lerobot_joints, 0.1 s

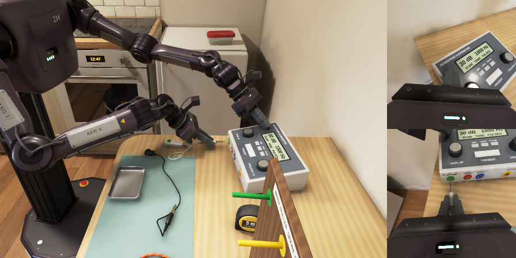R joints 35 21 -45 89 -25 -53 -122, 650 -26 27, 70 23 -67, 32 -95 0, 11. L joints 64 1 -37 34 -28 -32 -140, 826 29 84, 72 -29 -63, -38 -93 0, 0. Torso joints 663. Camera 754 -767 581, -17 81 -56, 98 21 0
{"right_j1.pos": 35.1, "right_j2.pos": 20.9, "right_j3.pos": -44.9, "right_j4.pos": 89.2, "right_j5.pos": -25.4, "right_j6.pos": -53.2, "right_j7.pos": -121.7, "right_grip.pos": 10, "left_j1.pos": 63.6, "left_j2.pos": 1.4, "left_j3.pos": -36.9, "left_j4.pos": 34.4, "left_j5.pos": -28.0, "left_j6.pos": -31.7, "left_j7.pos": -140.2, "left_grip.pos": 0, "t1.pos": 663.4}

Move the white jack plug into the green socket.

{"right_j1.pos": 35.3, "right_j2.pos": 20.8, "right_j3.pos": -45.0, "right_j4.pos": 88.7, "right_j5.pos": -25.4, "right_j6.pos": -53.0, "right_j7.pos": -121.8, "right_grip.pos": 0, "left_j1.pos": 63.8, "left_j2.pos": 1.0, "left_j3.pos": -36.9, "left_j4.pos": 32.9, "left_j5.pos": -28.1, "left_j6.pos": -31.2, "left_j7.pos": -140.5, "left_grip.pos": 0, "t1.pos": 663.1}
